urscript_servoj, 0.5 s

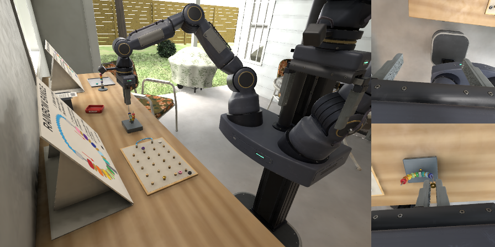R joints 26 34 13 74 -28 70 -7, 522 -410 119, 0 0 -100, 0 -100 0, 10. L joints -25 -4 -11 100 -20 90 15, 341 243 306, 0 0 -100, 0 -100 0, 110. Torso joints 527. Base. Camera 765 431 466, -49 -74 -47, -85 53 5
servoj([0.4552, 0.5966, 0.2208, 1.2832, -0.4927, 1.2155, -0.1154]) # right
rq_move(232) # right
servoj([-0.4385, -0.0708, -0.1878, 1.7373, -0.3518, 1.5655, 0.2701]) # left
rq_move(0) # left
set_torso([0.527])
set_base([0.000, 0.000, 0.0000])

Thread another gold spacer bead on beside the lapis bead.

servoj([0.4547, 0.6021, 0.2180, 1.2930, -0.4959, 1.1999, -0.1092]) # right
rq_move(255) # right
